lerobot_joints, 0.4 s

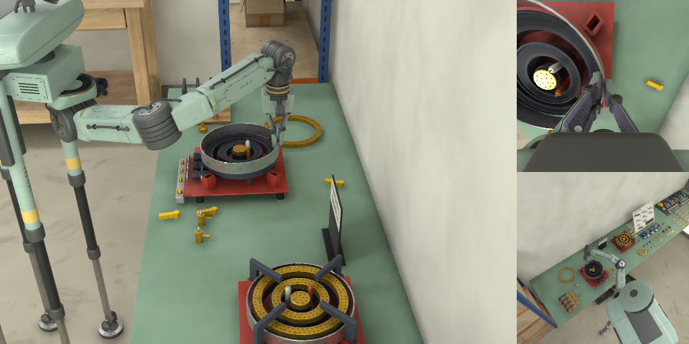R joints 35 105 -79 83 104 -102 -53, 774 86 127, 0 0 -100, 97 25 0, 4. Torso joints 618. Base. Camera 1028 -1371 1005, -17 81 -56, 98 20 -1
{"j1.pos": 34.5, "j2.pos": 105.2, "j3.pos": -79.0, "j4.pos": 83.1, "j5.pos": 104.4, "j6.pos": -102.3, "j7.pos": -52.9, "grip.pos": 3, "t1.pos": 618.0, "forward.pos": 0.0, "left.pos": 0.0, "turn_left.pos": 0.0}

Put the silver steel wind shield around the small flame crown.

{"j1.pos": 34.4, "j2.pos": 104.3, "j3.pos": -79.6, "j4.pos": 83.3, "j5.pos": 103.9, "j6.pos": -102.1, "j7.pos": -52.8, "grip.pos": 0, "t1.pos": 618.1, "forward.pos": 0.0, "left.pos": 0.0, "turn_left.pos": 0.0}
